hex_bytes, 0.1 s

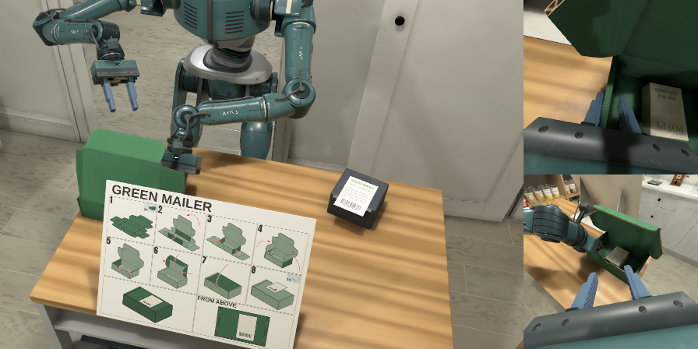R -309 833 1081, 31 52 -79, -83 -25 -49, 48. L -174 974 892, -13 74 -65, -97 2 23, 27. Base. Camera 1895, 4 70 71, 100 -5 0

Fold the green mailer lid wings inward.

80080080080080080090F800800800800800800C5C800800800
